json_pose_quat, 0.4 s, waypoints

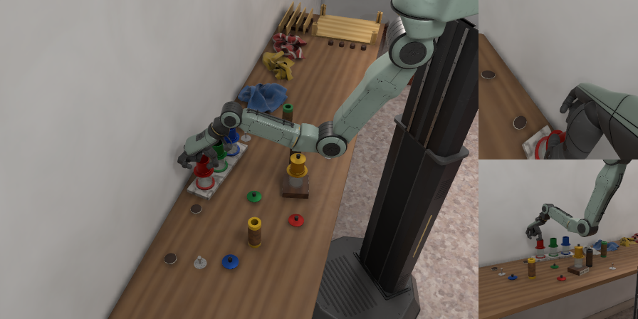R 634 -283 1010, 0 -1 -100, 93 -38 1, 31, tips 21 21 131, 22 91 132, 8 52 90, -13 48 79. Base. Camera 902 842 2180, -25 -67 -70, -93 38 -3
{"arm": {"position": [0.634, -0.283, 1.010], "rotation": [0.004, 0.830, 0.558, -0.001], "gripper": 0.031, "thumb": [0.021, 0.021, 0.131], "index": [0.022, 0.091, 0.132], "middle": [0.008, 0.052, 0.090], "ring": [-0.013, 0.048, 0.079]}, "base": [0.000, 0.000, 0.000]}

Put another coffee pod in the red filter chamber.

{"arm": {"position": [0.674, -0.238, 0.929], "rotation": [0.005, 0.830, 0.557, 0.002], "ring": [-0.013, 0.048, 0.080]}}
